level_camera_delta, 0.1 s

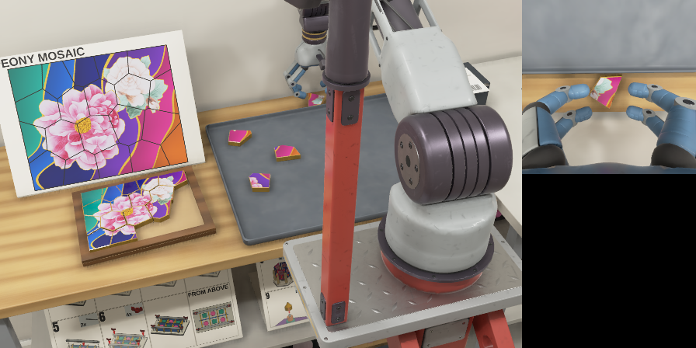R 100 867 1396, -1 100 0, -96 0 -27, 49, tips 18 -32 132, 18 33 132, -18 32 132, -18 -33 132. Base. Camera 903, -2 63 78, 100 4 0

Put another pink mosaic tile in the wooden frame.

R502504503500496500501t500500500i500500500m500500500r500501500 B500500500
